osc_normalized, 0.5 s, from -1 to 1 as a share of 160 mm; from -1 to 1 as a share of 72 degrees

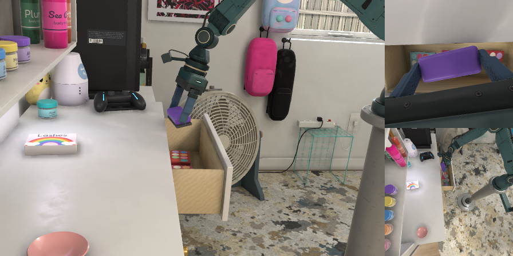R 471 -295 821, 31 5 -95, 15 -99 -1, 99. Camera 622 826 1163, -16 -93 -32, -99 15 7

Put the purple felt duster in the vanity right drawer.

[-0.101, -0.440, 0.006, -0.005, 0.153, -0.123, -0.62]
